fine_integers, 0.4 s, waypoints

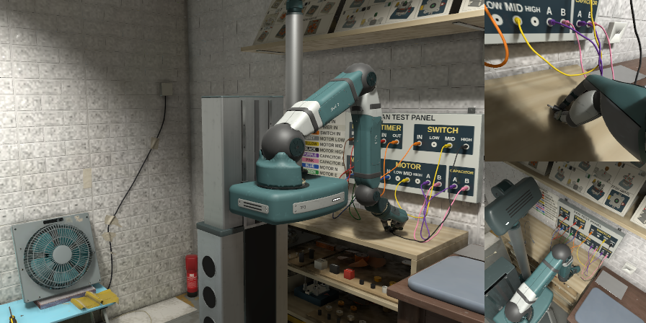R 79 524 14, -43 45 -78, 71 70 0, 1, tips 16 35 124, 17 57 126, 7 45 63. Base. Camera 850 -830 457, -75 65 -14, 66 75 -1
7853,52410,1387,-9634,-23093,-3421,82,1632,3542,12441,1673,5740,12568,676,4507,6289,0,0,0

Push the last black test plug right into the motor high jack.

7002,52922,1047,-9853,-20289,-5014,0,1753,4441,12196,1768,4826,12222,675,4519,6294,3,0,-2
